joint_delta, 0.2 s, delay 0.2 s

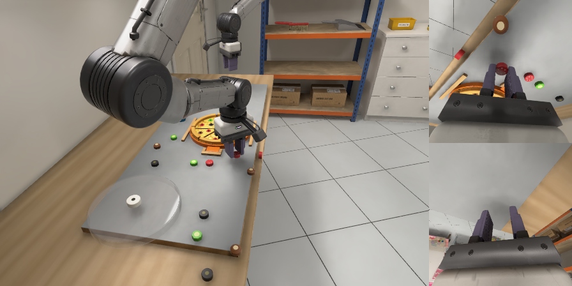R joints -5 69 -51 126 35 -65 19, 207 -340 126, -1 0 -100, 64 -77 -1, 35. L joints 28 43 -118 122 8 -73 58, 77 178 56, 0 0 -100, 77 64 0, 21. Torso joints 581. Base. Camera -70 800 495, 26 -80 -54, -96 -27 -6

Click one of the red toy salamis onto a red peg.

R500500500499500500500500 L634374446484629478234492 B500500500
